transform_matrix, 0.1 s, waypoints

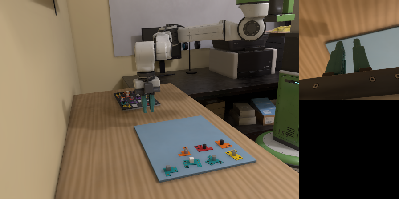R 850 -18 69, 0 0 -100, -96 28 0, 19. Base. Camera 1226 793 404, -41 -86 -32, -89 45 -6
matrix: -0.276 -0.961 0.001 0.850 -0.961 0.276 -0.004 -0.018 0.004 -0.002 -1.000 0.069; gripper: 0.019
base: 0.000 0.000 0.000

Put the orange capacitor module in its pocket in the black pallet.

matrix: -0.244 -0.970 0.003 0.853 -0.970 0.244 0.001 0.064 -0.002 -0.002 -1.000 0.069
